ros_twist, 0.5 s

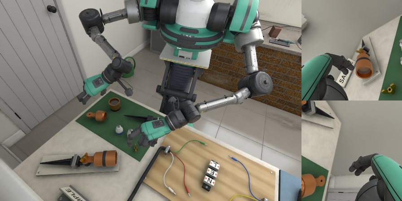R 470 -328 975, -19 -48 -86, 86 -50 9, 74, tips 15 2 125, 24 91 126, 6 91 125, -10 40 66, -22 39 60. L 583 -47 929, 35 -25 -90, -43 81 -39, 80, tips 15 1 124, 24 -94 125, 6 -94 125, -10 -41 66, -22 -39 60. Base. Camera 857 70 1481, -66 -21 -72, -33 94 3

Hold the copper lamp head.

right_twist: {linear: {x: 0.004, y: 0.005, z: -0.035}, angular: {x: 0.41, y: -0.10, z: -0.60}}
right_gripper: {position: 0.074}
right_thumb: {thumb_x: 0.000, thumb_y: 0.000, thumb_z: 0.000}
right_index: {index_x: 0.000, index_y: 0.000, index_z: 0.000}
right_middle: {middle_x: 0.000, middle_y: 0.000, middle_z: 0.000}
right_ring: {ring_x: 0.000, ring_y: 0.000, ring_z: 0.000}
right_little: {little_x: 0.000, little_y: 0.000, little_z: 0.000}
left_twist: {linear: {x: 0.000, y: 0.000, z: 0.000}, angular: {x: 0.00, y: 0.00, z: 0.00}}
left_gripper: {position: 0.080}
left_thumb: {thumb_x: 0.000, thumb_y: 0.000, thumb_z: 0.000}
left_index: {index_x: 0.000, index_y: 0.000, index_z: 0.000}
left_middle: {middle_x: 0.000, middle_y: 0.000, middle_z: 0.000}
left_ring: {ring_x: 0.000, ring_y: 0.000, ring_z: 0.000}
left_little: {little_x: 0.000, little_y: 0.000, little_z: 0.000}
cmd_vel: {linear: {x: 0.000, y: 0.000}, angular: {z: 0.000}}
